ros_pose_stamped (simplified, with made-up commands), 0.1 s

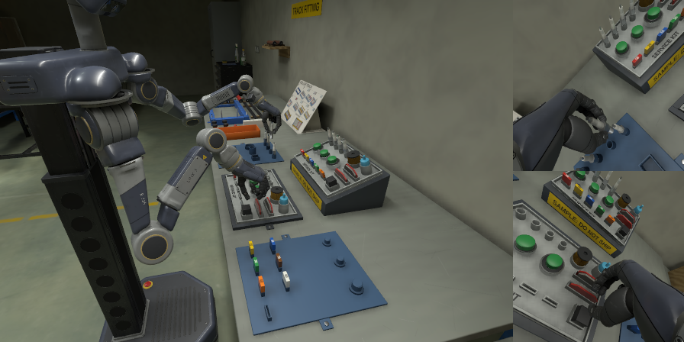R 424 -144 77, 1 -1 -100, 100 2 1, 21, tips 14 29 124, 23 65 125, 6 65 126, -10 40 66, -21 39 60. L 602 274 138, 1 0 -100, -97 23 -1, 9, tips 15 -33 124, 23 -60 126, 6 -55 125, -10 -42 56, -22 -41 51. Base. Camera 287 -843 544, 19 86 -47, 98 -22 -1
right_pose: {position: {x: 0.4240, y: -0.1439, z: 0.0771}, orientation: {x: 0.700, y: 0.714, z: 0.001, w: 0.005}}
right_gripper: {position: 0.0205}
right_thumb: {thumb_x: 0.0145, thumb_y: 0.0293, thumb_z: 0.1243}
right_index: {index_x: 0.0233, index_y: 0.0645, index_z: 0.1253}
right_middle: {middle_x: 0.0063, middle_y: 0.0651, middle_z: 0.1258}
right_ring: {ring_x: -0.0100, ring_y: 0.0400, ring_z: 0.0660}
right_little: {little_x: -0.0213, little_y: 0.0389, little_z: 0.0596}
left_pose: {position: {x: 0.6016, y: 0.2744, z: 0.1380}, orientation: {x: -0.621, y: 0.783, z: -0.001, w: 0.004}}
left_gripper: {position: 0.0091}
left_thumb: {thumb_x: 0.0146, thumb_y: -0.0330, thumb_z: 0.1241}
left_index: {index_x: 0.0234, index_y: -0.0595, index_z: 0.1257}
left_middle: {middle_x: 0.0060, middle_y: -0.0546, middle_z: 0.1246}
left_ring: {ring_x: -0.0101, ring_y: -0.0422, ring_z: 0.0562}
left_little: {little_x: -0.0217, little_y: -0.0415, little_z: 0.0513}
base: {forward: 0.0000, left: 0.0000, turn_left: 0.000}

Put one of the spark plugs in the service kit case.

right_pose: {position: {x: 0.4280, y: -0.1821, z: 0.0765}, orientation: {x: 0.703, y: 0.711, z: 0.000, w: 0.006}}
right_gripper: {position: 0.0201}
right_thumb: {thumb_x: 0.0145, thumb_y: 0.0288, thumb_z: 0.1243}
right_index: {index_x: 0.0233, index_y: 0.0637, index_z: 0.1252}
right_middle: {middle_x: 0.0063, middle_y: 0.0652, middle_z: 0.1257}
right_ring: {ring_x: -0.0100, ring_y: 0.0401, ring_z: 0.0662}
right_little: {little_x: -0.0210, little_y: 0.0390, little_z: 0.0591}
left_pose: {position: {x: 0.5874, y: 0.2199, z: 0.1396}, orientation: {x: -0.621, y: 0.784, z: -0.001, w: 0.001}}
left_gripper: {position: 0.0000}
left_thumb: {thumb_x: 0.0161, thumb_y: -0.0471, thumb_z: 0.1198}
left_index: {index_x: 0.0216, index_y: -0.0490, index_z: 0.1220}
left_middle: {middle_x: 0.0058, middle_y: -0.0503, middle_z: 0.1224}
left_ring: {ring_x: -0.0101, ring_y: -0.0427, ring_z: 0.0557}
left_little: {little_x: -0.0213, little_y: -0.0414, little_z: 0.0514}
